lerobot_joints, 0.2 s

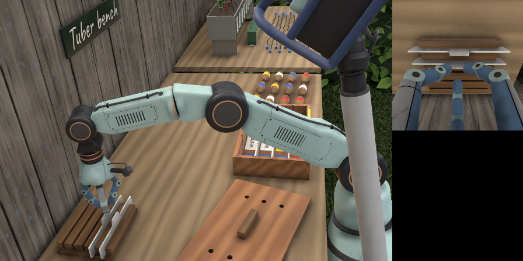R joints -25 44 45 -5 82 -45, 575 268 107, -1 -1 -100, 34 94 -1, 24, tips 0 -20 146, 17 9 146, -18 10 147. Torso joints 156. Base. Camera -81 975 846, 39 -77 -50, -91 -40 -9
{"j1.pos": -25.3, "j2.pos": 43.6, "j3.pos": 44.6, "j4.pos": -4.9, "j5.pos": 82.5, "j6.pos": -44.7, "grip.pos": 17, "thumb_x.pos": 0.0, "thumb_y.pos": -19.7, "thumb_z.pos": 146.3, "index_x.pos": 17.4, "index_y.pos": 9.4, "index_z.pos": 146.1, "middle_x.pos": -17.5, "middle_y.pos": 10.0, "middle_z.pos": 147.0, "t1.pos": 155.7, "forward.pos": 0.0, "left.pos": 0.0, "turn_left.pos": 0.0}

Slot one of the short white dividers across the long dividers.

{"j1.pos": -25.3, "j2.pos": 43.8, "j3.pos": 44.5, "j4.pos": -4.8, "j5.pos": 82.0, "j6.pos": -44.8, "grip.pos": 17, "thumb_x.pos": 0.0, "thumb_y.pos": -19.8, "thumb_z.pos": 146.3, "index_x.pos": 17.4, "index_y.pos": 9.5, "index_z.pos": 146.1, "middle_x.pos": -17.2, "middle_y.pos": 10.6, "middle_z.pos": 146.5, "t1.pos": 155.8, "forward.pos": -0.1, "left.pos": -0.2, "turn_left.pos": 0.0}
